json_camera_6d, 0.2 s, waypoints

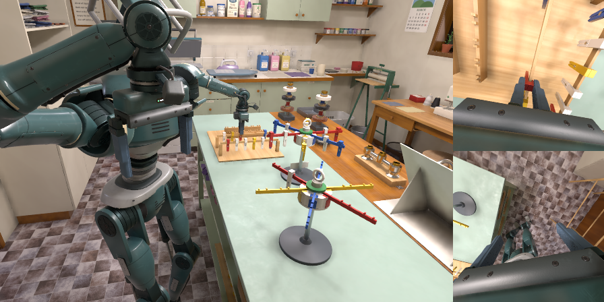R -119 11 479, -3 90 44, -69 30 -66, 110. L 82 -110 1546, -3 90 44, 20 43 -88, 16. Base. Camera 1511, 3 -90 -44
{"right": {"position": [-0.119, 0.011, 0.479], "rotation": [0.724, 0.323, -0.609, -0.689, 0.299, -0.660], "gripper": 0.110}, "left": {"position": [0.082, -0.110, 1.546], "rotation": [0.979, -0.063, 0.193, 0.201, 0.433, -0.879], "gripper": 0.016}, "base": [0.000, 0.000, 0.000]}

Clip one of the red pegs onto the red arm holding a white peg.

{"right": {"position": [-0.119, 0.010, 0.479], "rotation": [0.724, 0.322, -0.609, -0.689, 0.300, -0.660], "gripper": 0.110}, "left": {"position": [0.082, -0.148, 1.531], "rotation": [0.979, -0.061, 0.194, 0.201, 0.435, -0.878], "gripper": 0.000}, "base": [0.000, 0.000, 0.000]}
